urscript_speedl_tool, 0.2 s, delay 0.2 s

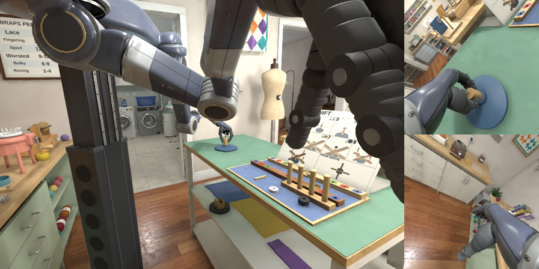R 91 42 108, 2 100 1, 15 0 -99, 96, tips 15 -12 123, 21 106 124, 4 106 125, -13 107 122, -28 104 102. L 141 317 1212, -1 100 1, -100 0 -8, 21, tips 16 -28 124, 24 -64 125, 6 -64 125, -10 -42 57, -22 -41 52. Base. Camera 375, -1 22 98, 100 4 0

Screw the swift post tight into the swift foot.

speedl(in_tool([0.002, -0.001, 0.000, 0.00, 0.00, 0.00]), a=5) # right
rq_move(0) # right
set_thumb([0.000, 0.000, 0.000]) # right
set_index([0.000, 0.000, 0.000]) # right
set_middle([0.000, 0.000, 0.000]) # right
set_ring([0.000, 0.000, 0.000]) # right
set_little([0.000, 0.000, 0.000]) # right
speedl(in_tool([0.001, -0.001, -0.003, 0.01, 0.00, 0.71]), a=5) # left
rq_move(241) # left
set_thumb([-0.002, 0.005, 0.000]) # left
set_index([0.000, 0.000, 0.000]) # left
set_middle([0.000, -0.005, 0.001]) # left
set_ring([0.000, -0.005, -0.005]) # left
set_little([0.000, 0.000, 0.000]) # left
set_base([0.000, 0.000, 0.00])
